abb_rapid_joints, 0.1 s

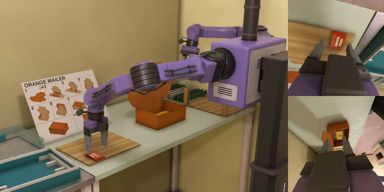R joints 103 56 79 88 86 94 -89, 555 -248 1078, 0 34 -94, -100 0 0, 40. L joints 104 81 49 93 70 75 -10, 441 501 880, 0 0 -100, 1 100 0, 74. Torso joints 825. Base. Camera -733 1466 1554, 65 -70 -29, -73 -69 1
T_ROB_R: MoveAbsJ [102.5,55.8,78.6,88.2,85.9,94.3,-88.5], vmax, fine, tool0;
T_ROB_R: g_MoveTo 40.2;
T_ROB_L: MoveAbsJ [104.3,80.9,49.3,92.9,70.1,74.6,-10.2], vmax, fine, tool0;
T_ROB_L: g_MoveTo 73.9;
Set_torso [824.8];
Set_base [0.0,0.0,0.0];

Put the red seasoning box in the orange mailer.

T_ROB_R: MoveAbsJ [102.5,55.7,78.6,88.1,85.8,94.3,-88.6], vmax, fine, tool0;
T_ROB_L: MoveAbsJ [103.2,80.2,48.9,91.5,71.4,72.8,-11.5], vmax, fine, tool0;
T_ROB_L: g_MoveTo 70.9;
